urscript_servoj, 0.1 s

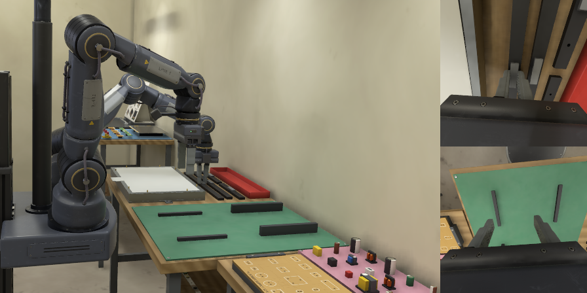R joints -4 0 11 115 -21 71 24, 339 -201 186, 1 0 -100, 1 100 0, 72. L joints 25 49 24 70 -41 67 -82, 575 338 18, 0 0 -100, 100 0 0, 13. Torso joints 445. Base. Camera -70 -1522 465, 35 92 -15, 94 -35 6
servoj([-0.0773, 0.0064, 0.1924, 2.0026, -0.3616, 1.2406, 0.4135]) # right
rq_move(87) # right
servoj([0.4394, 0.8475, 0.4156, 1.2137, -0.7150, 1.1719, -1.4326]) # left
rq_move(225) # left
set_torso([0.445])
set_base([0.000, 0.000, 0.0000])

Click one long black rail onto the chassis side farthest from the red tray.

servoj([0.4322, 0.8261, 0.4214, 1.2045, -0.7035, 1.2005, -1.4396]) # left
rq_move(255) # left
set_base([0.000, 0.000, 0.0002])
